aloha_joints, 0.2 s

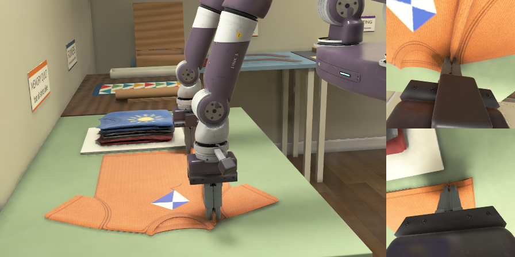R joints 3 53 34 70 0 23 -93, 483 -211 15, -1 0 -100, -100 0 1, 4. L joints 4 62 16 83 0 20 -94, 486 215 16, 0 0 -100, -100 0 0, 5. Torso joints 805. Base. Camera 620 1111 456, -11 -96 -27, -99 12 -3
[0.062, 1.077, 0.271, 1.453, 0.007, 0.343, -1.643, 0.06, 0.054, 0.930, 0.590, 1.227, 0.007, 0.404, -1.631, 0.05, 0.805, 0.000, 0.000, 0.000]

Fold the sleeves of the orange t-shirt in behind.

[0.065, 1.041, 0.274, 1.481, 0.004, 0.349, -1.642, 0.07, 0.054, 0.900, 0.590, 1.248, 0.009, 0.418, -1.635, 0.00, 0.805, 0.000, 0.000, 0.000]
